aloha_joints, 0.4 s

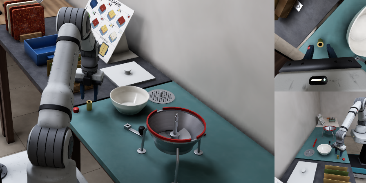R joints -53 47 85 1 48 2, 428 495 884, -1 0 -100, 77 -64 -1, 44. Torso joints 517. Camera -315 -996 1880, 48 72 -50, 85 -52 5
[-0.929, 0.827, 1.487, 0.009, 0.830, 0.040, 0.40, 0.517]

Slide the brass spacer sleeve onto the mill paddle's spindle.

[-0.928, 0.877, 1.484, 0.010, 0.784, 0.039, 0.40, 0.517]
